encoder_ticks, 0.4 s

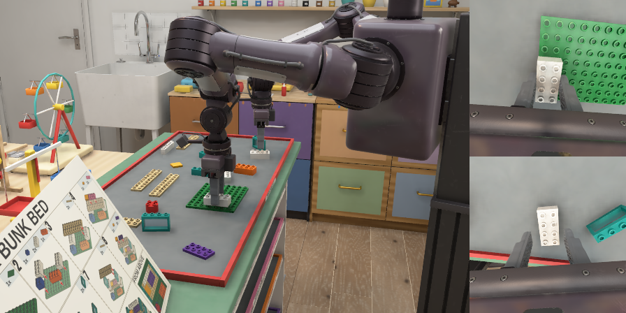R joints 109 41 -128 87 -65 15 -75, 537 -279 59, 0 0 -100, 49 -87 0, 45. L joints 104 34 -120 108 -66 4 -1, 439 137 39, 0 0 -100, 28 -96 0, 30. Torso joints 687. Base. Camera -188 1098 530, 49 -81 -32, -86 -51 0
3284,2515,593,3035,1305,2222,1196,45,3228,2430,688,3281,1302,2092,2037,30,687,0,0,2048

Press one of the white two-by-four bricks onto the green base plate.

3284,2515,593,3035,1306,2221,1196,45,3223,2428,686,3277,1305,2089,2035,21,687,0,0,2048
